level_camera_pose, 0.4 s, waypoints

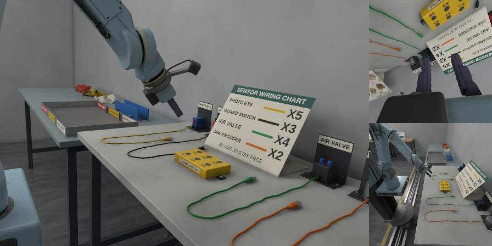R -8 138 709, 51 76 40, -35 -25 90, 32. Base. Camera 351, 2 23 97, 100 -7 0
R498534427551576540465475590032 B500500500

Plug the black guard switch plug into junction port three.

R501546463557568547446487583032
